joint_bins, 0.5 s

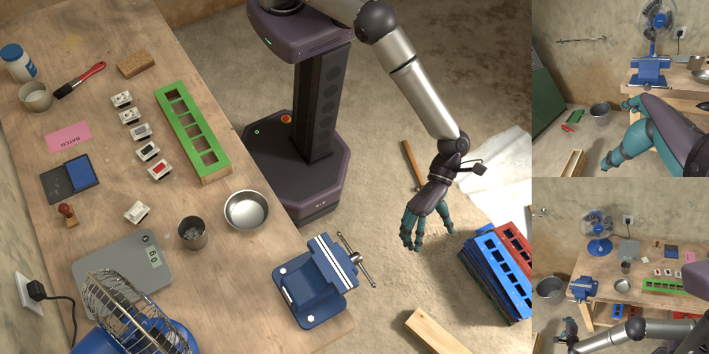R joints -99 82 9 43 96 -58 -15, 64 770 941, 12 68 -73, 99 -4 13, 96, tips 15 -12 123, 21 103 125, 4 106 125, -13 107 121, -28 104 102. Torso joints 804. Camera 632 994 2024, -23 -46 -86, -88 48 -2

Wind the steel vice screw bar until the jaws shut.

done
